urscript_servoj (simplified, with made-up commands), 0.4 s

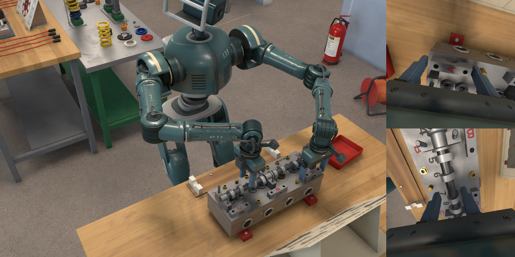R joints 92 26 -90 83 92 -91 -33, 517 -102 179, 0 1 -100, 100 1 0, 40. L joints 83 24 -86 67 84 -89 43, 573 151 123, -1 0 -100, 1 -100 0, 88. Torso joints 417. Base. Camera 1218 -696 1162, -67 37 -64, 50 87 -2
right: servoj([1.6081, 0.4452, -1.5774, 1.4448, 1.6082, -1.5806, -0.5789])
right: rq_move(161)
left: servoj([1.4525, 0.4262, -1.4971, 1.1672, 1.4685, -1.5523, 0.7457])
left: rq_move(51)
set_torso([0.417])
set_base([0.000, 0.000, 0.0000])

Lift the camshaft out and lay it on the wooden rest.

left: servoj([1.5322, 0.4272, -1.4549, 1.1837, 1.5061, -1.6510, 0.4843])
